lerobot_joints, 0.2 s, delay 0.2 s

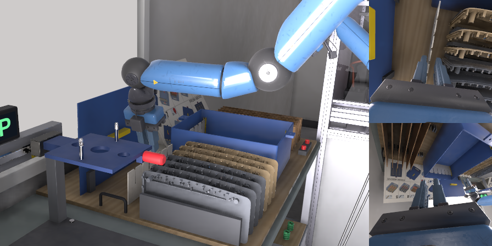R joints 6 11 111 38 -101 -53, 543 -129 309, 32 58 -75, -88 48 0, 16. L joints 36 28 63 17 -94 80, 530 461 139, 13 -27 -95, -90 -43 0, 20. Torso joints 825. Base. Camera -372 1084 549, 74 -61 -30, -63 -78 3
{"right_j1.pos": 6.2, "right_j2.pos": 11.0, "right_j3.pos": 111.0, "right_j4.pos": 38.3, "right_j5.pos": -100.7, "right_j6.pos": -52.6, "right_grip.pos": 17, "left_j1.pos": 35.9, "left_j2.pos": 27.9, "left_j3.pos": 62.7, "left_j4.pos": 17.2, "left_j5.pos": -93.7, "left_j6.pos": 80.4, "left_grip.pos": 21, "t1.pos": 824.8, "forward.pos": 0.0, "left.pos": 0.0, "turn_left.pos": 0.0}

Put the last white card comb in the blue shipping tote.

{"right_j1.pos": 6.2, "right_j2.pos": 11.0, "right_j3.pos": 111.0, "right_j4.pos": 38.3, "right_j5.pos": -100.7, "right_j6.pos": -52.6, "right_grip.pos": 17, "left_j1.pos": 35.5, "left_j2.pos": 28.2, "left_j3.pos": 59.7, "left_j4.pos": 17.1, "left_j5.pos": -90.8, "left_j6.pos": 79.9, "left_grip.pos": 21, "t1.pos": 824.8, "forward.pos": 0.1, "left.pos": 0.1, "turn_left.pos": 0.0}
